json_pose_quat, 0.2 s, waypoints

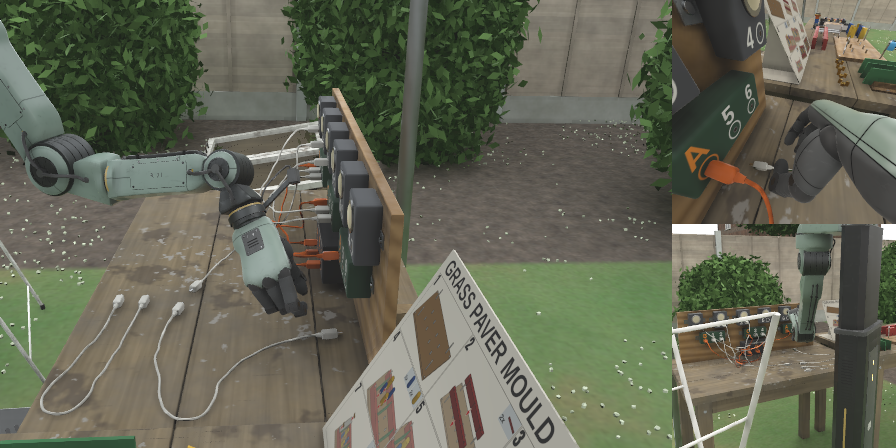R 463 -612 76, 47 -20 -86, -57 -81 -13, 15, tips 23 32 129, 23 81 130, 8 53 90, -13 48 80. Base. Camera -85 -1376 613, 58 72 -38, 79 -62 3
{"arm": {"position": [0.463, -0.612, 0.076], "rotation": [0.019, 0.914, -0.306, 0.264], "gripper": 0.015, "thumb": [0.023, 0.032, 0.129], "index": [0.023, 0.081, 0.130], "middle": [0.008, 0.053, 0.090], "ring": [-0.013, 0.048, 0.080]}, "base": [0.000, 0.000, 0.000]}

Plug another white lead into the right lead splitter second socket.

{"arm": {"position": [0.463, -0.612, 0.055], "rotation": [0.060, 0.920, -0.291, 0.255], "gripper": 0.016, "index": [0.023, 0.080, 0.130], "middle": [0.008, 0.052, 0.090]}}
